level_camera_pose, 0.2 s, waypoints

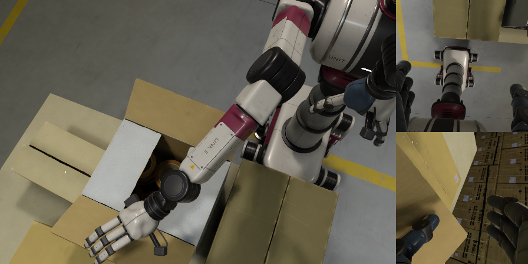R -209 833 59, -75 41 -52, -34 -91 -23, 63, tips 0 -40 145, 23 41 146, 0 41 146, -23 41 146. L 334 681 316, 0 100 0, -93 0 37, 126, tips 0 76 145, 23 -74 147, 0 -74 147, -23 -74 147. Camera 1196, 0 92 39, 100 0 0
R448708265425541448466409477063t500500500i500500500m500500500r500500500 L583670329500600500407500537126t500500500i500500500m500500500r500500500

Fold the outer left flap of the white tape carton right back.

R449705269422545456461411478064t500498500 L584670329
